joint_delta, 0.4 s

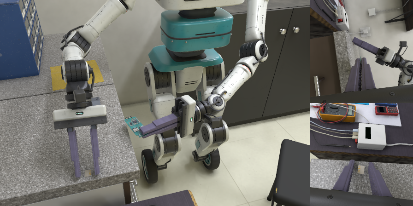R joints 15 53 -3 91 -131 69 8, 560 -502 17, 57 -5 -82, -8 -100 0, 37. L joints 38 -12 -67 49 -27 22 -34, 476 -328 36, 25 -97 0, 0 0 100, 3. Torso joints 342. Camera 1064 -457 581, -78 21 -59, 27 96 -1

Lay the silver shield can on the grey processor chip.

R501499499498499502503493 L500499500499500500500497
